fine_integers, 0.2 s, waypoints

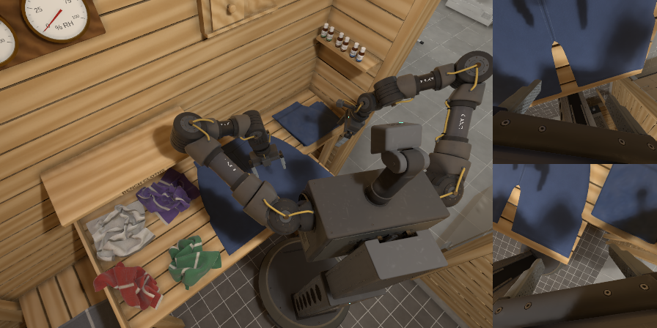R 443 -114 257, 11 24 -97, 91 -42 0, 110. L 364 202 171, -22 -28 -93, 4 -96 28, 110. Base. Camera -214 437 1189, 52 -12 -85, -19 -98 2
44340,-11385,25728,-25151,-15995,-3352,11000,36408,20180,17129,28343,113,-3236,11000,0,0,0

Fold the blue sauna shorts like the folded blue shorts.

44279,-11393,25755,-25154,-15999,-3366,11000,36355,20166,17147,28348,105,-3228,11000,1,0,1254
